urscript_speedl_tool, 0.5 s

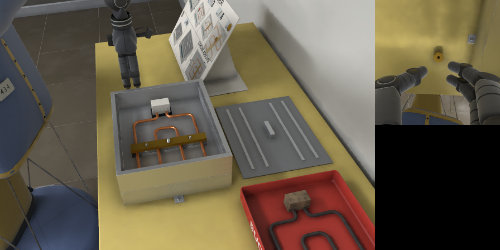R -212 674 1027, 0 100 -1, 19 -1 -98, 40, tips 0 -32 177, 15 30 178, -15 30 178. Camera 1580, -3 65 76, 100 5 0

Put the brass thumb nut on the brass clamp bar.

speedl(in_tool([0.030, -0.003, 0.098, 0.01, 0.00, 0.00]), a=5)
rq_move(188)
set_thumb([0.000, 0.000, 0.000])
set_index([0.000, 0.000, 0.000])
set_middle([0.000, 0.000, 0.000])
